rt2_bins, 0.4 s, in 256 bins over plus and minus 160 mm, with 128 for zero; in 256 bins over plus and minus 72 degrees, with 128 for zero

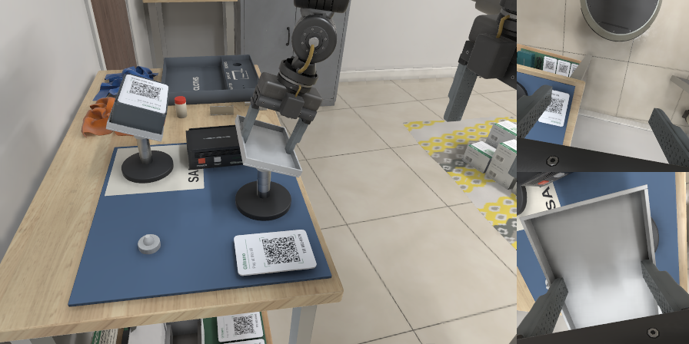R 506 -335 161, 34 -1 -94, -94 4 -34, 84. L 312 -54 323, 0 0 -100, 0 100 0, 110. Base. Camera 641 269 546, -15 -79 -60, -98 18 2

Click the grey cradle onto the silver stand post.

0 130 128 118 128 129 128 53 128 128 128 128 128 128 0 128 128 128
